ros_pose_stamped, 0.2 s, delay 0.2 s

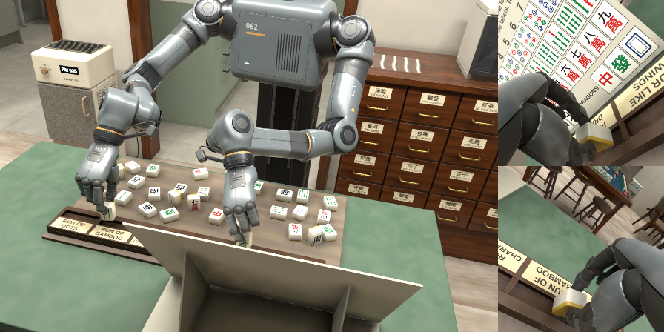R 708 -178 80, 4 1 -100, 100 4 4, 7, tips 17 30 123, 25 62 124, 6 45 64, -14 42 56. L 665 144 81, 1 34 -94, -96 -27 -11, 7, tips 16 -30 123, 25 -62 124, 6 -45 64, -14 -43 57. Base. Camera 1302 377 675, -79 -29 -53, -37 93 5
right_pose: {position: {x: 0.7081, y: -0.1782, z: 0.0799}, orientation: {x: 0.693, y: 0.720, z: 0.017, w: 0.012}}
right_gripper: {position: 0.0066}
right_thumb: {thumb_x: 0.0167, thumb_y: 0.0304, thumb_z: 0.1233}
right_index: {index_x: 0.0249, index_y: 0.0618, index_z: 0.1244}
right_middle: {middle_x: 0.0056, middle_y: 0.0451, middle_z: 0.0636}
right_ring: {ring_x: -0.0135, ring_y: 0.0424, ring_z: 0.0564}
left_pose: {position: {x: 0.6647, y: 0.1436, z: 0.0805}, orientation: {x: -0.790, y: 0.588, z: 0.099, w: 0.143}}
left_gripper: {position: 0.0065}
left_thumb: {thumb_x: 0.0162, thumb_y: -0.0303, thumb_z: 0.1229}
left_index: {index_x: 0.0248, index_y: -0.0615, index_z: 0.1241}
left_middle: {middle_x: 0.0056, middle_y: -0.0451, middle_z: 0.0637}
left_ring: {ring_x: -0.0135, ring_y: -0.0427, ring_z: 0.0566}
base: {forward: 0.0000, left: 0.0000, turn_left: 0.000}

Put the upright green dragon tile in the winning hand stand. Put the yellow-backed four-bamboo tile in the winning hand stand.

right_pose: {position: {x: 0.7118, y: -0.1786, z: 0.0757}, orientation: {x: 0.742, y: 0.670, z: 0.016, w: 0.015}}
right_gripper: {position: 0.0000}
right_thumb: {thumb_x: 0.0197, thumb_y: 0.0425, thumb_z: 0.1201}
right_index: {index_x: 0.0240, index_y: 0.0510, index_z: 0.1206}
right_middle: {middle_x: 0.0056, middle_y: 0.0447, middle_z: 0.0639}
right_ring: {ring_x: -0.0134, ring_y: 0.0424, ring_z: 0.0563}
left_pose: {position: {x: 0.6685, y: 0.1441, z: 0.0760}, orientation: {x: -0.811, y: 0.558, z: 0.105, w: 0.145}}
left_gripper: {position: 0.0000}
left_thumb: {thumb_x: 0.0190, thumb_y: -0.0413, thumb_z: 0.1199}
left_index: {index_x: 0.0240, index_y: -0.0511, index_z: 0.1207}
left_middle: {middle_x: 0.0056, middle_y: -0.0446, middle_z: 0.0639}
left_ring: {ring_x: -0.0135, ring_y: -0.0432, ring_z: 0.0566}
